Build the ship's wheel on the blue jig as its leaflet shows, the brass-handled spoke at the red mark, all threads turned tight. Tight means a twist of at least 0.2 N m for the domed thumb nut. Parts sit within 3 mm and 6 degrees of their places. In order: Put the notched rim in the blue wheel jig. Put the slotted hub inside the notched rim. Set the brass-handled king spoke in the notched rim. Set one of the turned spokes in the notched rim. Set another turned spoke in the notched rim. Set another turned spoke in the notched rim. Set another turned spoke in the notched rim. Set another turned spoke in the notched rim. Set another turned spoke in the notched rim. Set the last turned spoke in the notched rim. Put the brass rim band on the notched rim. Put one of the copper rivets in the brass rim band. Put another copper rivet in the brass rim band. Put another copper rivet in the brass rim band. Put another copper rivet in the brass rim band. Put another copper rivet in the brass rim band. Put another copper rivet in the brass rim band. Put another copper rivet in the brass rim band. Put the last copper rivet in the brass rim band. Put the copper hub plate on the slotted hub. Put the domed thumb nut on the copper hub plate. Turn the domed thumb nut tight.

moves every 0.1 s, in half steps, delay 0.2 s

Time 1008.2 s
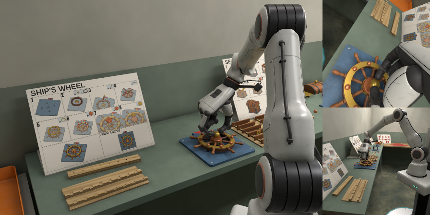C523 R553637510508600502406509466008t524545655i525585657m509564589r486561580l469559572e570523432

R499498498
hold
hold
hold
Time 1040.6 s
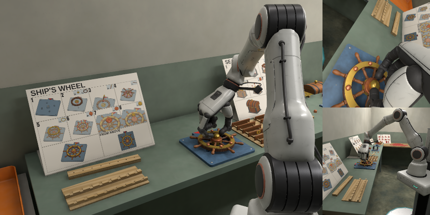C523 R552638509508600503406508466013t523541655i526588657m509563599r486559588l469558579e570523432

Rt490506500i509494500
Rt497507499i502494499
Rt503508499i497492498
Rt506509498i494491497
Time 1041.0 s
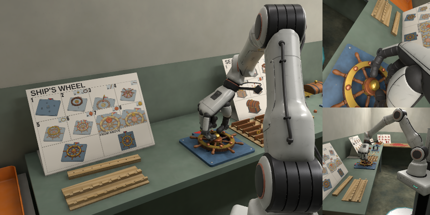C523 R552638510508600503406508466006t509546655i540583657m509563599r486559588l469558579e570523432

Rt507506499i496494498
Rt507506498
Rt508505498i496495497
Rt509505497i495496497
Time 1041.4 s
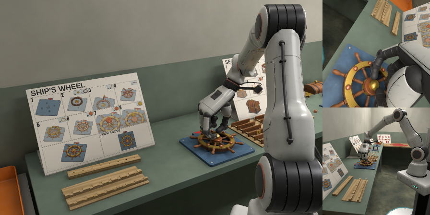C523 R552638510508600503406508466002t510548656i537579657m509563599r486559588l469558579e570523432

Rt510505497i494496497
Rt510506496i494496496
R501500497t509507496i494495496
Rt508507496
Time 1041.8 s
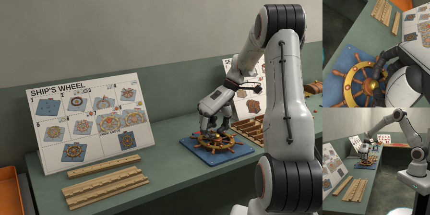C523 R552638510508600503406508466006t516545657i532582657m509563599r486559588l469558579e570523432

Rt507508496i498494497
Rt502499499i498501500
Rt501496499i499505500
Rt501495499i500506500
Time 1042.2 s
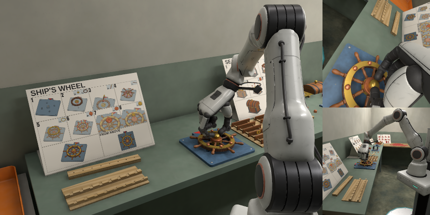C523 R552638510508600503406508466008t523544656i526583657m509563599r486559588l469558579e570523433

Rt497497500i504504500
Rt491501500i509500500
Rt487504500i512496500
Rt488506500i511494500
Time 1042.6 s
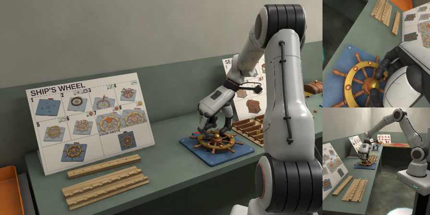C523 R552638510508600503406508466015t522540655i528589657m509563599r486559588l469558579e570523432

Rt494506500i505494500
Rt501508499i499493498
Rt506509498i495491497
Rt507507499i495493498
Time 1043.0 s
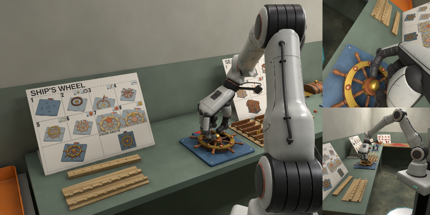C523 R552638510508600503406508466006t509546655i540583657m509563599r486559588l469558579e570523432

Ri496495498
Rt508505498
Rt508505497i495496497
Rt509505497i494496497
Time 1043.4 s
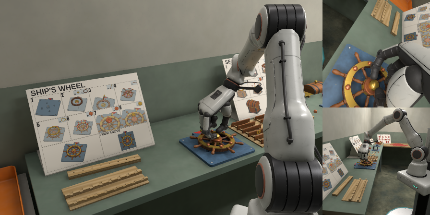C523 R552638510508600503406508466002t511548656i537580657m509563599r486559588l469558579e570523432

Rt509506497i494496497
Rt509506496i495495496
Rt509507496i496495496
Rt508507496i497494497
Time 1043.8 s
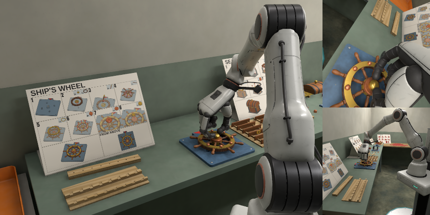C523 R552638510508600503406508466006t516545657i532582657m509563599r486559588l469558579e570523432

Rt503500499i497501500
Rt502498499i498503500
Rt501495499i499506500
Rt499496500i502505500
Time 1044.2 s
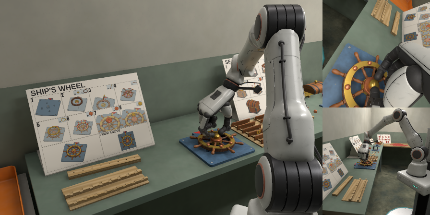C523 R552638510508600503406508466008t523544656i526584656m509563599r486559588l469558579e570523433

Rt493498500i507501500
Rt488503500i511497500
Rt487506500i512494500
Rt492507500i508494500
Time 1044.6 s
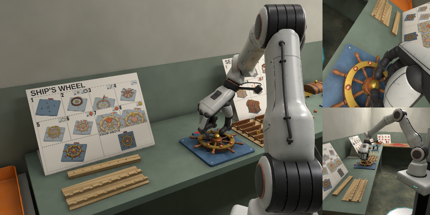C523 R552638510508600503406508466014t519540655i531588657m509563599r486559588l469558579e570523432

Rt498507500i501494499
Rt504508499i496492498
Rt506509498i495491497
Rt507506498i497495498
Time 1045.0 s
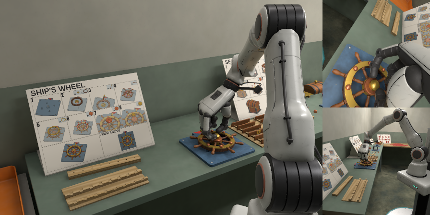C523 R552638510508600503406508466002t509548655i539580656m509563599r486559588l469558579e570523432

Ri496495498
Rt508505497i495496497
Rt509505497i494496497
Rt510505497i494496497
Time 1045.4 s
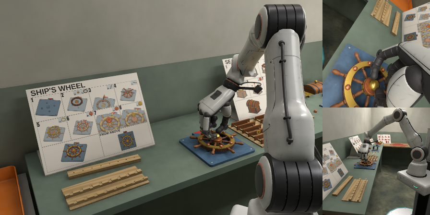C523 R552638510508600503406508466002t511548656i537579657m509563599r486559588l469558579e570523432

Rt510506496i495496496
Rt509507496i495495496
Rt508507496i496495497
hold
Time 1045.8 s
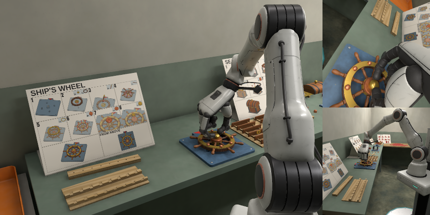C523 R552638510508600503406508466007t519545656i530583657m509563599r486559588l469558579e570523432

Rt502499499i498502500
Rt501496499i499505500
Rt500495499i500505500
Rt496497500i505503500
